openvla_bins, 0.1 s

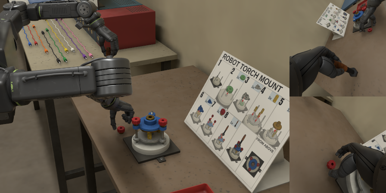R -84 97 1290, 2 89 46, 71 -33 62, 50, tips 13 8 105, 20 70 106, 6 70 106, -8 34 56, -18 33 50. L -149 -175 1493, 2 89 46, -90 -18 39, 15, tips 12 -24 105, 17 -53 106, 3 -51 105, -10 -45 102, -23 -46 92. Base. Camera 715, -2 -89 -46

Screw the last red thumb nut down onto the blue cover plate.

128 131 129 128 128 128 136 128 132 128 128 124 128 128 124 128 128 128 128 128 128 128 128 128 128 128 128 128 0 128 128 128 128 128 128 128 128 128 128 128 128 128 128 128 128 128 128
